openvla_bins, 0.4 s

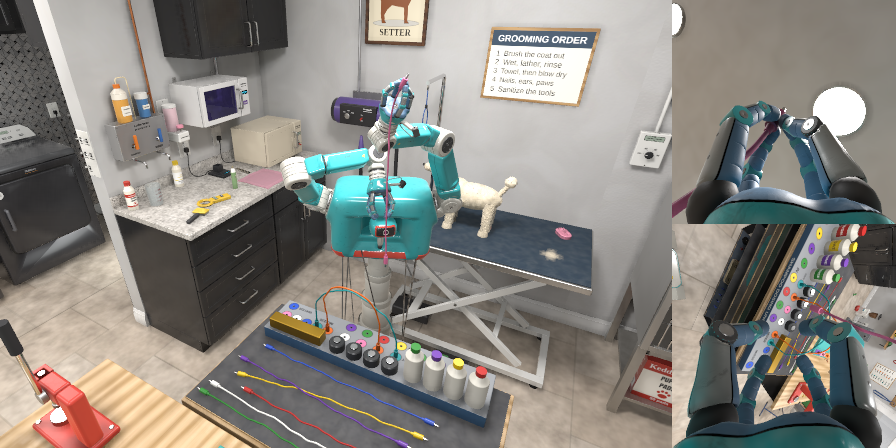R 157 -30 1378, 8 99 -13, -64 -5 -77, 44, tips 0 -29 123, 29 0 123, 0 29 123, -29 0 123. L 176 -359 1024, 17 -46 -87, 98 3 17, 2, tips 0 1 122, 14 0 122, 0 -15 122, -7 0 123. Base. Camera 1923, -1 -88 -48

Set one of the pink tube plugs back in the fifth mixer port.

124 149 100 128 128 128 89 128 128 128 128 128 128 128 128 128 128 128 128 128 128 128 128 128 128 0 128 128 128 128 128 128 128 128 128 128 128 128 128 128 128
